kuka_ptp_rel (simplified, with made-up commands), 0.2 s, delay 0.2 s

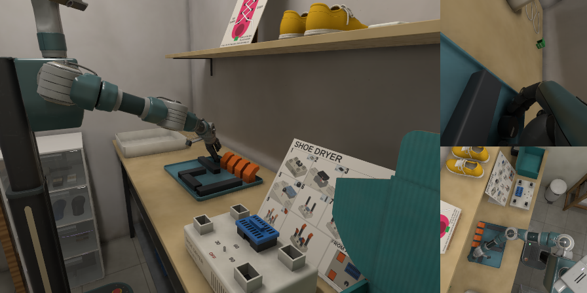R joints 69 0 -98 43 80 -26 -35, 696 135 26, 39 -11 -91, 28 96 0, 43, tips 15 18 124, 23 76 125, 6 76 125, -10 40 66, -21 39 60. Torso joints 752. Base. Camera 93 -1032 497, 45 84 -30, 88 -48 -1

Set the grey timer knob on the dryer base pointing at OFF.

GRIP(34.0)
SET_thumb({thumb_x 0.0, thumb_y -0.6, thumb_z 0.0})
SET_index({index_x 0.0, index_y -0.1, index_z 0.0})
SET_middle({middle_x 0.0, middle_y -0.3, middle_z 0.0})
